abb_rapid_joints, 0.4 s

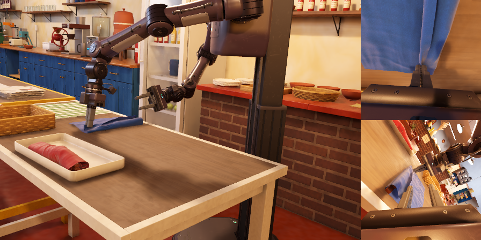R joints -2 51 -63 108 30 8 -32, 423 -75 87, 78 61 -13, 37 -28 89, 36. L joints 79 -9 -125 32 -66 9 -3, 612 77 25, 11 19 -97, -63 77 8, 2. Torso joints 790. Base. Camera 405 1418 362, -10 -97 -22, -99 9 5
T_ROB_R: MoveAbsJ [-1.5,51.3,-62.9,107.9,29.7,8.4,-31.7], vmax, fine, tool0;
T_ROB_R: g_MoveTo 35.9;
T_ROB_L: MoveAbsJ [78.8,-8.8,-125.3,32.0,-65.5,8.7,-2.7], vmax, fine, tool0;
T_ROB_L: g_MoveTo 1.9;
Set_torso [789.6];
Set_base [0.0,0.0,0.0];

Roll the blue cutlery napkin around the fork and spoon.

T_ROB_R: MoveAbsJ [0.2,49.6,-66.1,104.4,32.5,13.8,-47.4], vmax, fine, tool0;
T_ROB_L: g_MoveTo 2.9;
Set_base [0.1,-0.1,0.0];
